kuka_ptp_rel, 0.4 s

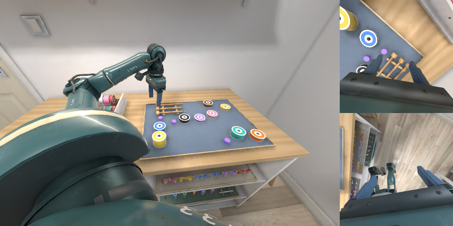R joints -15 136 41 93 -44 102 -148, 379 -295 1107, 0 0 -100, 0 -100 0, 110. L joints 51 84 -32 103 -94 115 7, 357 490 898, -7 9 -99, 15 99 8, 72. Torso joints 243. Base. Head 49 37. Camera 86 65 1185, 53 60 -60, 75 -66 0

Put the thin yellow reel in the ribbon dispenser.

R: PTP_REL {A1 0.08, A2 0.02, A3 0.03, A4 -0.12, A5 0.05, A6 0.14, A7 -0.04}
L: PTP_REL {A1 10.56, A2 -11.10, A3 -7.82, A4 -2.88, A5 -6.66, A6 -6.00, A7 11.79}
SET_torso({t1 -0.9})
